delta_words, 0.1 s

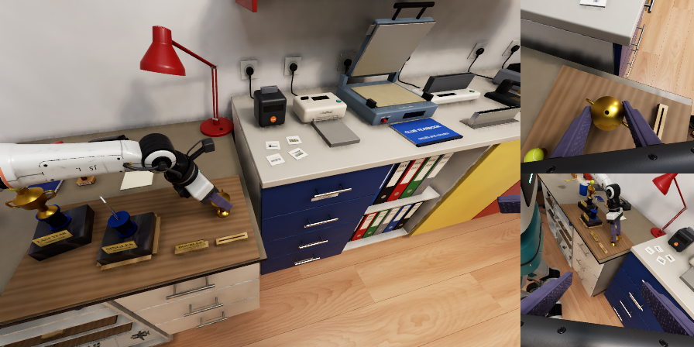R 289 220 100, -65 64 42, 43 -15 89, 128. L -118 486 395, 32 90 28, 67 0 -74, 57. Base. Camera 1299, 0 69 72, 100 0 0

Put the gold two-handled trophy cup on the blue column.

R right 0 L left 2 up 11 ccw 1 close 10 B500500500
